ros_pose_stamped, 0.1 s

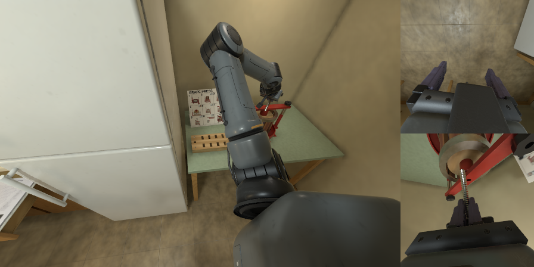R -198 -815 1104, -42 -62 -67, 83 -56 0, 13. L 350 159 773, 0 0 -100, 0 -100 0, 94. Base. Head -85 46. Camera 166 -80 1532, 5 -69 -72, -100 -8 0
right_pose: {position: {x: -0.1978, y: -0.8147, z: 1.1035}, orientation: {x: 0.808, y: 0.426, z: -0.359, w: 0.191}}
right_gripper: {position: 0.0126}
left_pose: {position: {x: 0.3503, y: 0.1594, z: 0.7726}, orientation: {x: -1.000, y: 0.000, z: 0.000, w: 0.000}}
left_gripper: {position: 0.0940}
base: {forward: 0.0000, left: 0.0000, turn_left: 0.000}
head: {pan: -1.492, tilt: 0.804}

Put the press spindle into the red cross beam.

right_pose: {position: {x: -0.2106, y: -0.8481, z: 1.1094}, orientation: {x: 0.784, y: 0.414, z: -0.408, w: 0.217}}
right_gripper: {position: 0.0000}
left_pose: {position: {x: 0.3501, y: 0.1593, z: 0.7728}, orientation: {x: -1.000, y: 0.000, z: 0.000, w: 0.000}}
base: {forward: -0.0002, left: 0.0001, turn_left: 0.000}
head: {pan: -1.489, tilt: 0.804}
